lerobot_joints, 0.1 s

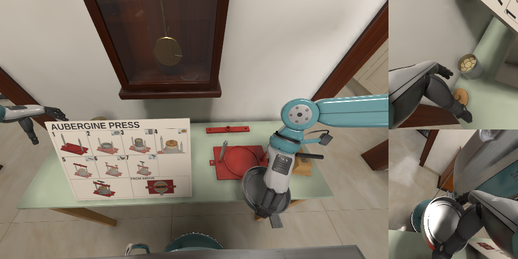R joints 105 55 -119 124 120 -69 -99, 278 -208 160, -1 0 -100, -90 44 1, 96, tips 15 -24 117, 21 117 118, 4 117 120. L joints 45 69 -36 70 96 -57 -39, 521 517 152, 0 0 -100, -90 43 0, 96, tips 15 12 123, 21 -106 124, 4 -106 125. Torso joints 294. Base. Head -2 52. Camera 149 -3 602, 62 -2 -79, -4 -100 0
{"right_j1.pos": 104.7, "right_j2.pos": 54.9, "right_j3.pos": -119.1, "right_j4.pos": 123.6, "right_j5.pos": 120.1, "right_j6.pos": -69.4, "right_j7.pos": -99.3, "right_grip.pos": 100, "right_thumb_x.pos": 15.5, "right_thumb_y.pos": -23.6, "right_thumb_z.pos": 116.5, "right_index_x.pos": 21.3, "right_index_y.pos": 116.6, "right_index_z.pos": 118.2, "right_middle_x.pos": 4.4, "right_middle_y.pos": 116.5, "right_middle_z.pos": 119.8, "left_j1.pos": 44.7, "left_j2.pos": 69.1, "left_j3.pos": -35.5, "left_j4.pos": 70.5, "left_j5.pos": 95.8, "left_j6.pos": -57.2, "left_j7.pos": -39.5, "left_grip.pos": 100, "left_thumb_x.pos": 15.2, "left_thumb_y.pos": 12.0, "left_thumb_z.pos": 123.1, "left_index_x.pos": 21.2, "left_index_y.pos": -105.6, "left_index_z.pos": 124.2, "left_middle_x.pos": 4.1, "left_middle_y.pos": -106.2, "left_middle_z.pos": 125.3, "t1.pos": 293.8, "forward.pos": 0.0, "left.pos": 0.0, "turn_left.pos": 0.0, "pan.pos": -2.0, "tilt.pos": 51.9}

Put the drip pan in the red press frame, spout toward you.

{"right_j1.pos": 103.6, "right_j2.pos": 53.8, "right_j3.pos": -118.8, "right_j4.pos": 121.0, "right_j5.pos": 120.3, "right_j6.pos": -69.7, "right_j7.pos": -100.8, "right_grip.pos": 100, "right_thumb_x.pos": 14.0, "right_thumb_y.pos": -17.6, "right_thumb_z.pos": 118.5, "right_index_x.pos": 20.7, "right_index_y.pos": 102.6, "right_index_z.pos": 123.2, "right_middle_x.pos": 4.3, "right_middle_y.pos": 108.3, "right_middle_z.pos": 121.7, "left_j1.pos": 44.8, "left_j2.pos": 69.0, "left_j3.pos": -35.6, "left_j4.pos": 70.3, "left_j5.pos": 95.8, "left_j6.pos": -57.3, "left_j7.pos": -39.5, "left_grip.pos": 100, "left_thumb_x.pos": 15.1, "left_thumb_y.pos": 11.9, "left_thumb_z.pos": 123.1, "left_index_x.pos": 21.2, "left_index_y.pos": -105.6, "left_index_z.pos": 124.3, "left_middle_x.pos": 4.1, "left_middle_y.pos": -106.1, "left_middle_z.pos": 125.3, "t1.pos": 293.8, "forward.pos": 0.0, "left.pos": 0.2, "turn_left.pos": 0.0, "pan.pos": -2.1, "tilt.pos": 51.9}
